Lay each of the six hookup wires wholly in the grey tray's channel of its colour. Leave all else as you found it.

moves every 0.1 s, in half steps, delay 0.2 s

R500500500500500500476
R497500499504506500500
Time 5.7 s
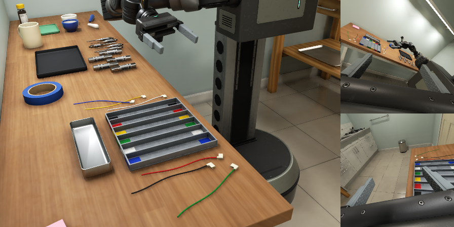C531 R504569455560529426422501437110e444566565 L642528476401507489487464592110e724566530

R490504497511514500500
R485506495517522499500
R481508495522528500500
R478508494526530500500
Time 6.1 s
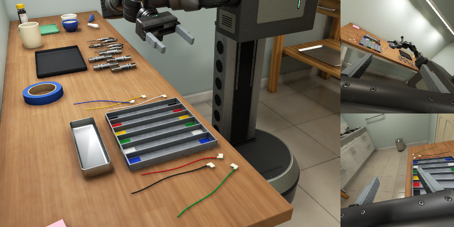C531 R502570455554534423417505444086e443563565 L642528476401507489487464592110e724566530

R478508494526532500474
R478508494526532500500
R478508494526532500500
R478510494526532500500
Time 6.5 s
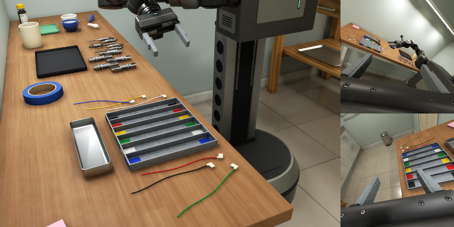C531 R498572454537548420407513465069e441551561 L642528476401507489487464592110e724566530

R478510494527532502500
R475510493527532502500
R476510495526532500476e503444438
R476510495524532501500e505452433
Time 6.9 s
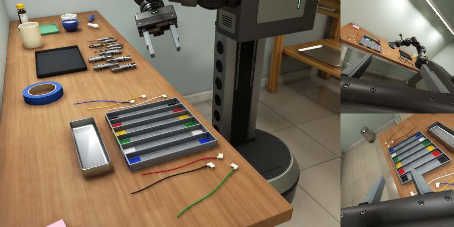C531 R493574452519562424402517489060e441538552 L642528476401507489487464592110e724566530

R476510495524532501500e509448433
R476510495526532500500e517430441
R476510495526532500500e527412450
R477510497526532500500e537402454
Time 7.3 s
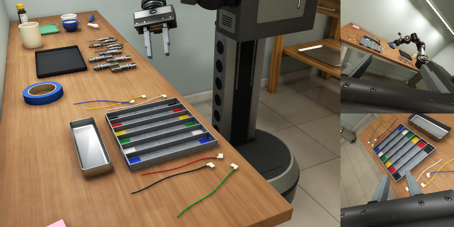C531 R488576451504575434402517514036e443527540 L642528476401507489487464592110e724566530

R479510496526530500500e542406455
R477510497526530500500
R477510497526530500500e539442447
R475510497526532500500e547434451
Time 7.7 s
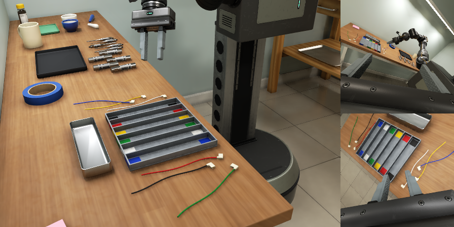C531 R484577450491586449408512537036e450509530 L642528476401507489487464592110e724566530

R475508497524532501500e549438452
R480506498522528502500
R484506498518522501500
R488506496513514499500
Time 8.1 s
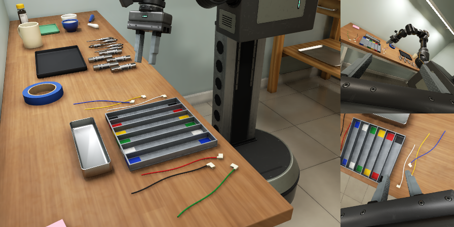C531 R479579450481593468418504557036e459498520 L642528476401507489487464592110e724566530

hold
R498500501
hold
hold
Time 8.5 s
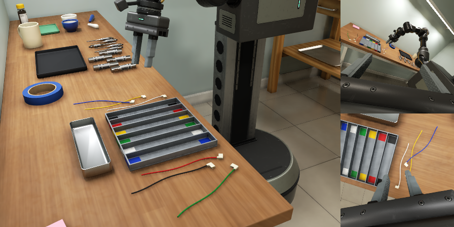C531 R477580449480595474422501563036e461497517 L642528476401507489487464592110e724566530

R500502500 L500502500
R500512500e502510499 L500512500e500512500
R500528500e502526499 L500528500e500528500
R501544502e501542497 L500544500e501544502
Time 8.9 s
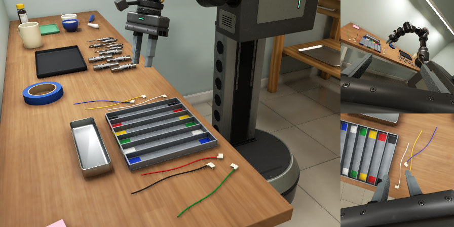C531 R477581449480594474422501563036e461497517 L642529476401507489487464592110e724566530

R500552500e498548496 L502552499e501550502
R500552500e498548494 L500550500e501548502
R500542500e501542497 L501540502e500542500
R501522502e506530504 L501524502e498528496
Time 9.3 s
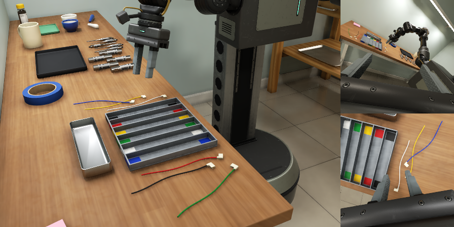C531 R477591449480594474422500563036e460506516 L642539476401507489487464592110e724576531

Re506514504 Le498514496
hold
hold
hold
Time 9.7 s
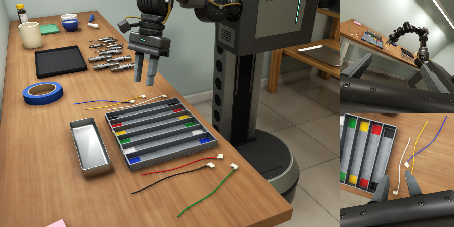C531 R478593450480594474422500562036e461510517 L642541476401507489487464592110e724579530

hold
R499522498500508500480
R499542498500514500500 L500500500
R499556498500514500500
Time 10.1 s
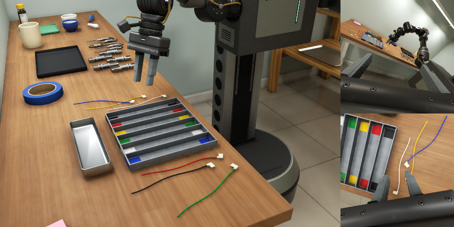C531 R477595449479594474423500564036e461510516 L642542476401507489487464592110e724579530

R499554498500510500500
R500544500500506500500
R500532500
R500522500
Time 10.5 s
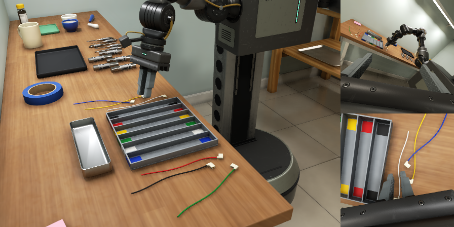C531 R477605449477595476428500570016e460516510 L642542476401507489487464592110e724579530

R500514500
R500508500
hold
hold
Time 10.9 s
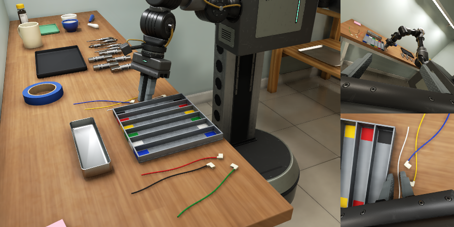C531 R477608449477594476428500570016e459517509 L642542476401507489487464592110e724579530

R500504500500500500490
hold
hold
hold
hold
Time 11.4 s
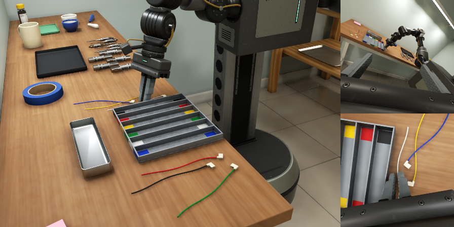C531 R477608449477594476428500570003e459517509 L642542476401507489487464592110e724579530

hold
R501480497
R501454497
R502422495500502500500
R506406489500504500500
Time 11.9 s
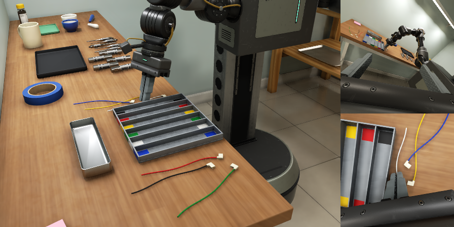C531 R477604449477594476428500570002e460515510 L642542475401507489487464592110e724579530

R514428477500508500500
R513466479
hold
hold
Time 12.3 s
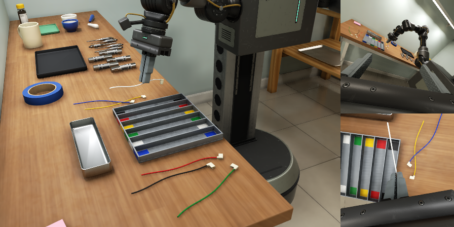C531 R479591446476594477431500572002e466506511 L642542476401507489487464592110e724579530

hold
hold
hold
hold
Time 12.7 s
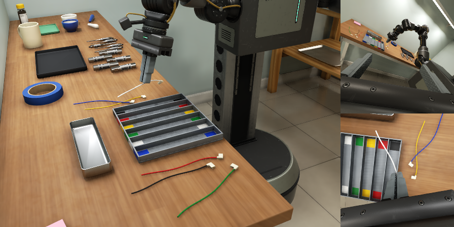C531 R479591445476594477431500573002e466506511 L642542476401507489487464592110e724579530

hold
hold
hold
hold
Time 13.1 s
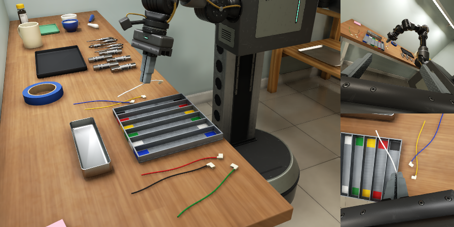C531 R479591445476594477431500573002e466507511 L642542476401507489487464592110e724579530

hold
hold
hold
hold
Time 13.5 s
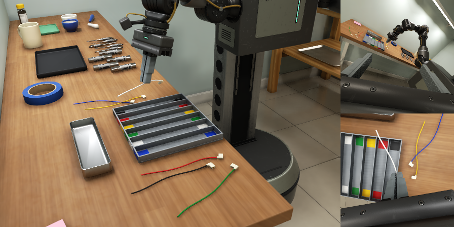C531 R479591445476594477431500573002e466507511 L642542476401507489487464592110e724579530

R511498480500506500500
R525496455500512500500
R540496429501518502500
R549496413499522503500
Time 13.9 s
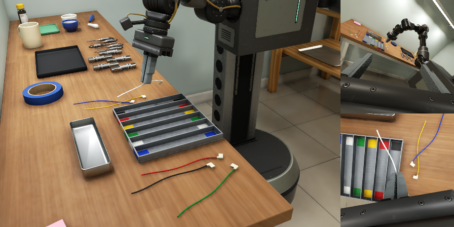C531 R481590441476594478434500575002e469505506 L642542476401507489487464592110e724579530

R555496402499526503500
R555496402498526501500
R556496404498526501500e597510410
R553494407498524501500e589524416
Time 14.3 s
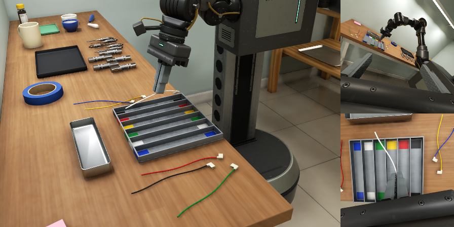C531 R492590423471594483448499585002e488502487 L642542476401507489487464592110e724579530

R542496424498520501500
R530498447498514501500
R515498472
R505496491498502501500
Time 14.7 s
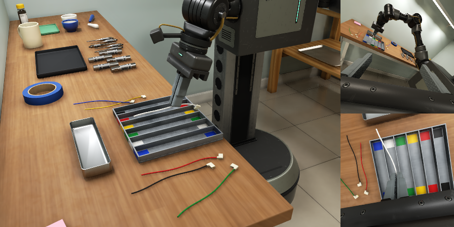C531 R501589407468594487461499592002e504507473 L642542475401507489487464592110e724579530

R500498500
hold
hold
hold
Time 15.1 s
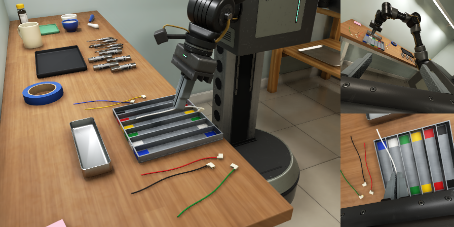C531 R501589406467594487461500592002e506507473 L642542476401507489487464592110e724579530

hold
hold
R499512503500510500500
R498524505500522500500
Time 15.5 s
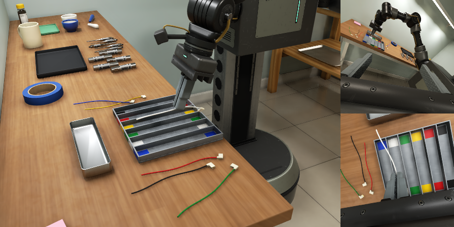C531 R501589406467594487461500592002e506507473 L642542476401507489487464592110e724579530

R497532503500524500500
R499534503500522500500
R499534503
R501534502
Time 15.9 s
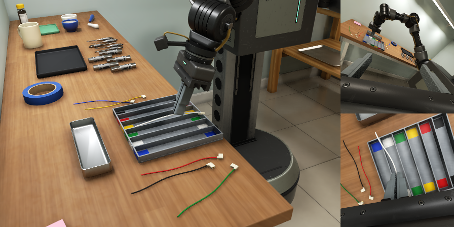C531 R501595407466594491475500597002e507510469 L642542476401507489487464592110e724579530

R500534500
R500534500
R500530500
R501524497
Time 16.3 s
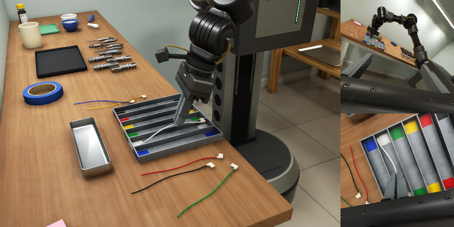C531 R501602407466594492477500597002e506514467 L642542476401507489487464592110e724579530

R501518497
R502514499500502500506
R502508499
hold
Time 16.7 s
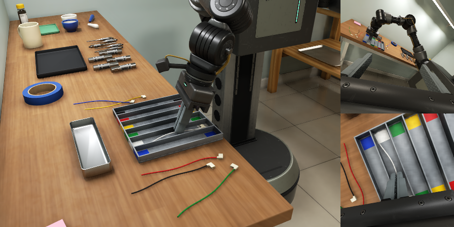C531 R501606407466594492477500597002e506516466 L642542476401507489487464592110e724579530

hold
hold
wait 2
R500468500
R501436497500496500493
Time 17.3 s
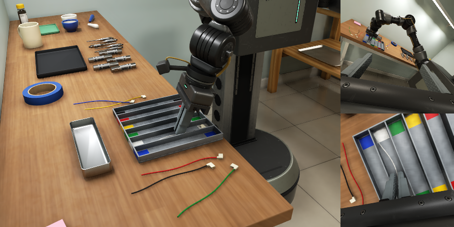C531 R501606406466594492478500598007e506516465 L642542476401507489487464592110e724579530

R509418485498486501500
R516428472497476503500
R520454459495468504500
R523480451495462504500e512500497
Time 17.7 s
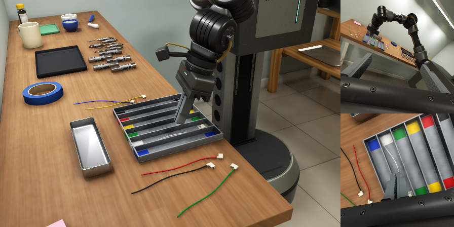C531 R502594405466593490472500596000e510510469 L642542476401507489488464592110e724579530

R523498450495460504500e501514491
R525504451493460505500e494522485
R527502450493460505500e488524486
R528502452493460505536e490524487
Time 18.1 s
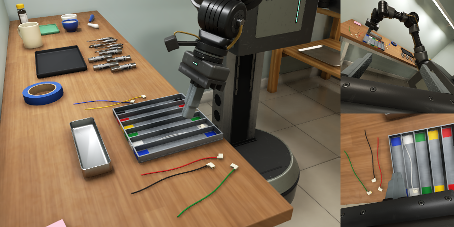C531 R507590395467592478448502585000e511511467 L642542476401507489487464592110e724579530

R525502451493460505500e490524487
R526504453493460505500e494520490
R526502453495460504500e498516490
R524504453495460504500
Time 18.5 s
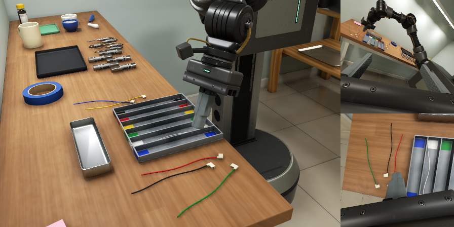C531 R512591385472590466426503568008e510516465 L642542476401507489487464592110e724579530

R526502453493460505500
R527502454493460505500
R527502454493460505500
R525502455495462504500
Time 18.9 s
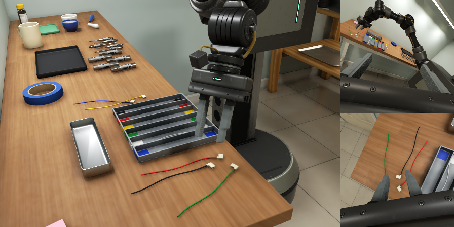C531 R517592376480588456410502544036e511518463 L642542476401507489487464592110e724579530

R523502460495468504500
R518500469496474502500
R510500483
R504500494498494501500
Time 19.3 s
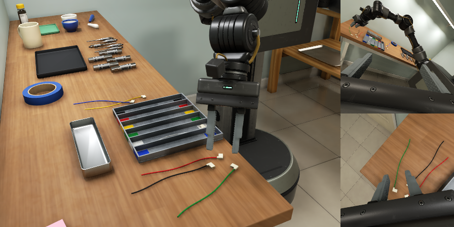C531 R522592367489586450402500521036e512521461 L642542476401507489487464592110e724579530

hold
hold
hold
R501520502506500498484
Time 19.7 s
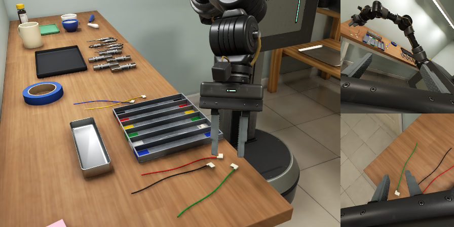C531 R523592366491585449401499517036e512521461 L642542476401507489487464592110e724579530

R501540502514498497500
R501558502516498498500
R502558499512498497500
R501550502506500500500
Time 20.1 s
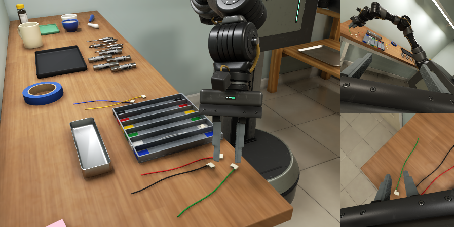C531 R523599366492589455401500516020e515525458 L642542476401507489487464592110e724579530

R499534503
R501520502
R500514500
hold
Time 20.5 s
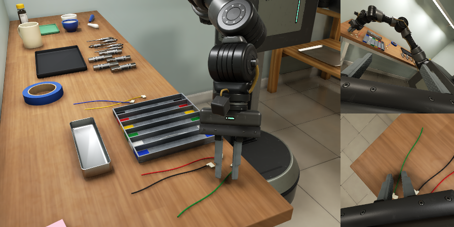C531 R523607366493590457401499516020e515529456 L642542476401507489487464592110e724579530

hold
hold
R500500500502500499486
hold
R500500500500500500500
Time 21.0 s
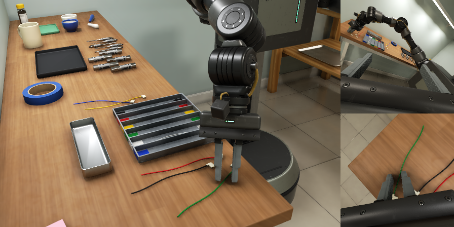C531 R524608366493590457401500516020e515530456 L642542476401507489487464592110e724579530

hold
hold
hold
hold
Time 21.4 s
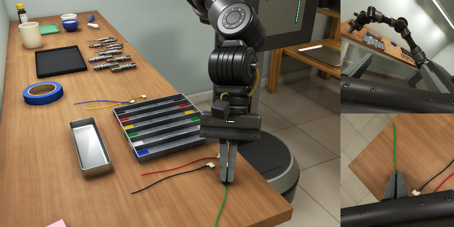C531 R524608366493590458401500516002e515530456 L642542476401507489487464592110e724579530

hold
R500478500
R500452500
R500420504500502500500
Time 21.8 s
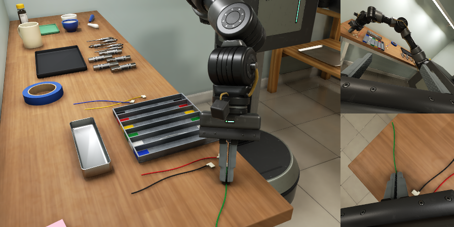C531 R523607366493590458401500516002e515529456 L642542476401507489487464592110e724579530

R495406513500506500500e502466514
R488422533502518499500
R476452553502530499500
R470478564502538499500
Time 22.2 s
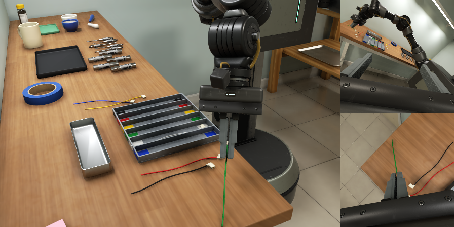C531 R522591369491590458402500521002e515522460 L642542476401507489488464592110e724579530

R469492567504540498500
R470500569504540498500
R472504568504540498500
R472504568504540498500
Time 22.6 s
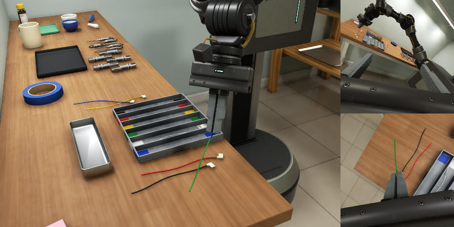C531 R516588382481591463411501546002e508516465 L642542476401507489488464592110e724579530

R470502569504540498500
R470502569504538498500
R470502569502538499500
R470502569504540498500e481480523
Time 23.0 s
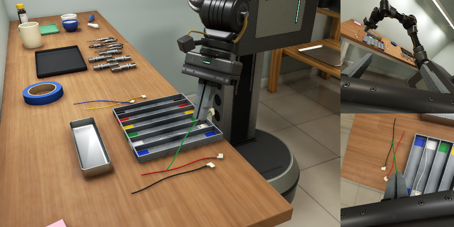C531 R511588395474592470427501568002e502514469 L642542476401507489488464592110e724579530

R472502568504540498500e491472525
R474502567504538498500e496466528
R475502564504536498500e494472526
R480500551502530499500e493480520
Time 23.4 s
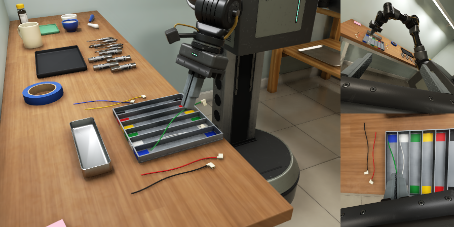C531 R505589409468592480448500585002e499509474 L642542476401507489488464592110e724579530

R485500537502522499500e495488515
R492500518
hold
R501500502
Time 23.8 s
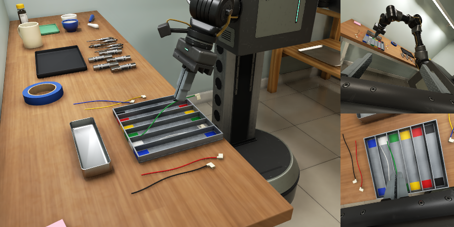C531 R502589417466593485462500592002e497506478 L642542476401507489487464592110e724579530

hold
hold
R497504503500512500500
R497510508500524500500
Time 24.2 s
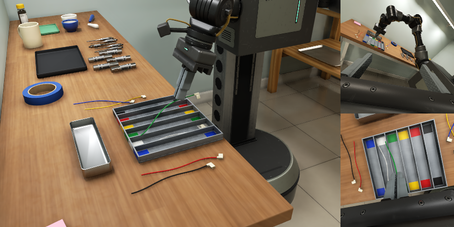C531 R502589417466593486461500592002e497506478 L642542476401507489487464592110e724579530

R499522507500522500500
R500532504500512500500
R499538503
R500538500
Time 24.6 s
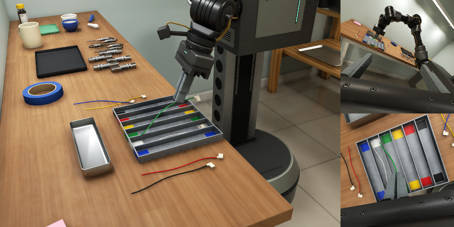C531 R501593418464593490474500596002e498508475 L642542476401507489487464592110e724579530

R500540500
R502540499
R501536497
R501530497
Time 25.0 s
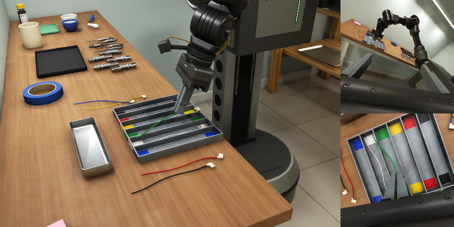C531 R501601418464593490474500597002e498512473 L642542476401507489487464592110e724579530

R501522497
R502516499500500500506
R502508499
hold
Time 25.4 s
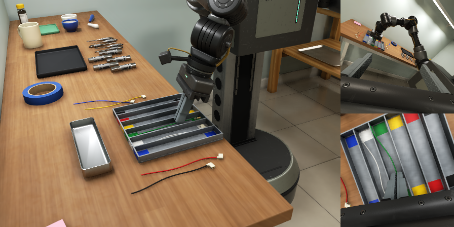C531 R501606417464593491474500597002e498514471 L642542476401507489487464592110e724579530

R500500500
hold
hold
R500500500
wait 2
R500472500
R501444497500500500493
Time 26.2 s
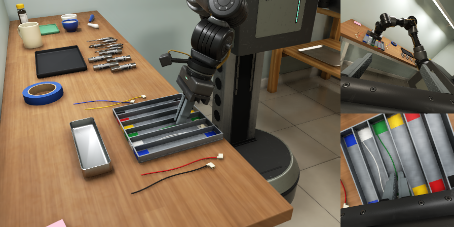C531 R502606417464593490474500597007e498514470 L642542476401507489487464592110e724579530

R504422483500494500500
R508422466499486503500
R512450441499476503500
R515480420497468503500
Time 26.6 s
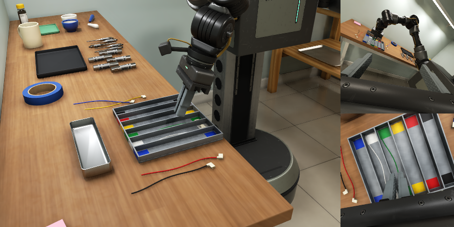C531 R502595415464593489471500596000e501508473 L642542476401507489488464592110e724579530

R517502411497464503500
R519506410497464503536e538528465
R520508412498464505500e535536464
R519508414497466503500e530542464
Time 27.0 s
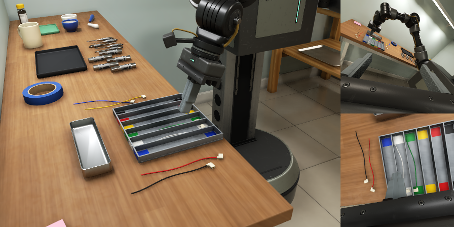C531 R505591400466592481451500587000e510511468 L642542476401507489487464592110e724579530

R514506429497472503500e520540470
R512504445497478503500e512536478
R507502469496486502500
hold
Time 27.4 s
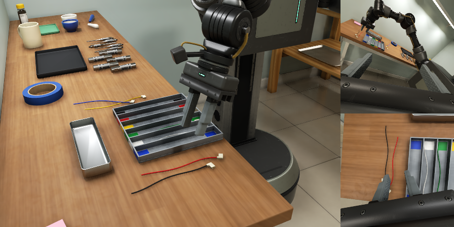C531 R509592384469591473434499575036e515519461 L642542476401507489487464592110e724579530

hold
R500500500500500500500
hold
hold
